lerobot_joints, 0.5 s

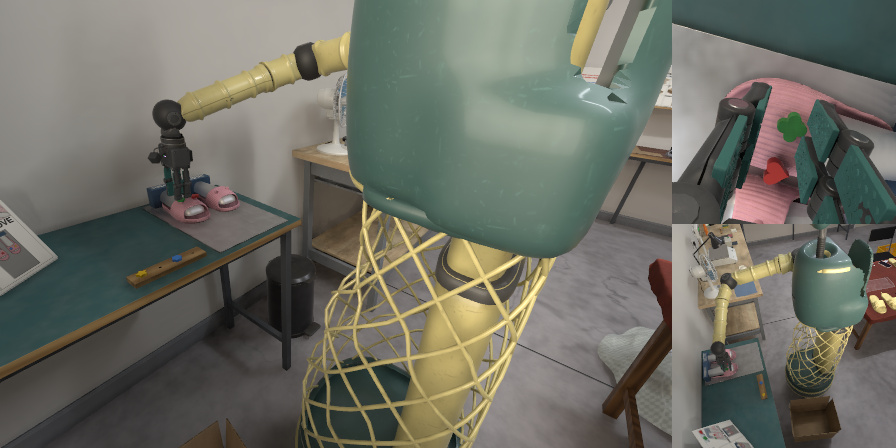R joints 80 12 74 83 80 69 -13, 748 135 891, 5 3 -100, 100 -5 4, 31. Torso joints 834. Base. Camera -172 645 1289, 47 -75 -46, -83 -56 7
{"j1.pos": 80.3, "j2.pos": 12.0, "j3.pos": 73.6, "j4.pos": 83.2, "j5.pos": 80.1, "j6.pos": 68.7, "j7.pos": -12.5, "grip.pos": 28, "t1.pos": 833.8, "forward.pos": 0.0, "left.pos": 0.0, "turn_left.pos": 0.0}

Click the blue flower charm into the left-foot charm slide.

{"j1.pos": 76.3, "j2.pos": 11.6, "j3.pos": 71.2, "j4.pos": 100.6, "j5.pos": 49.5, "j6.pos": 61.2, "j7.pos": 15.3, "grip.pos": 28, "t1.pos": 832.6, "forward.pos": 0.0, "left.pos": 0.0, "turn_left.pos": 0.0}
